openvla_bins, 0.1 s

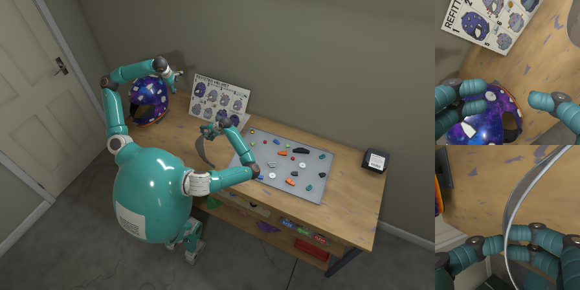R -82 -65 1670, -53 24 81, 70 66 27, 0, tips 0 -10 130, 12 7 131, -12 5 131. L -243 -340 1538, 16 24 96, 10 96 -26, 41, tips 0 30 129, 12 -29 131, -12 -29 131. Base. Camera 2211, -5 -62 -79

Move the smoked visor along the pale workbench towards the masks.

128 132 133 127 129 127 0 128 128 128 128 128 128 128 128 128 128 128 128 128 128 128 84 128 128 128 128 128 128 128 128 128 128 128 128
